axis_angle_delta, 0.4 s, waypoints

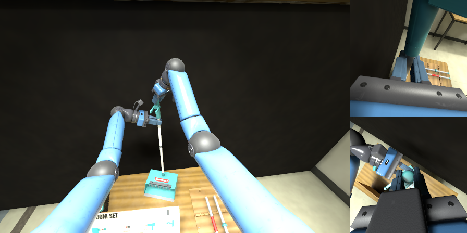R 753 97 744, 36 43 -83, 76 -65 0, 23. L 754 94 603, 18 -91 -37, -98 -19 0, 14. Base. Head 0 34. Camera 119 0 1075, 82 0 -57, 0 -100 0

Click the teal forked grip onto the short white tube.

right position: -0.1 0.0 0.1; rotation: -0.61 0.79 0.06 0.8; gripper: 5.2
left position: 0.0 0.0 0.0; rotation: -0.32 -0.92 -0.24 0.1; gripper: 5.5
base: 0.0 0.0 0.0
head: 0.1 0.1
